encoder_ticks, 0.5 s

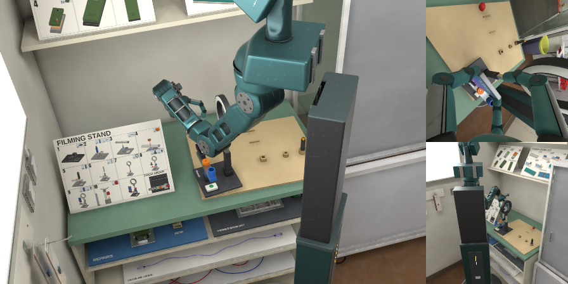R joints 26 31 85 -27 -92 153, 426 -319 275, -53 -41 -74, -84 39 39, 56, tips 0 -44 153, 18 10 147, -39 22 152. Torso joints 830. Base. Camera -242 1002 1375, 33 -70 -64, -93 -37 -7
2340,2399,3020,1743,999,3786,56,0,-44,153,18,10,147,-39,22,152,830,0,0,2048

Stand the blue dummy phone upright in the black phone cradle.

2347,2411,2987,1757,1005,3785,42,0,-27,149,18,10,147,-14,14,146,830,0,0,2048
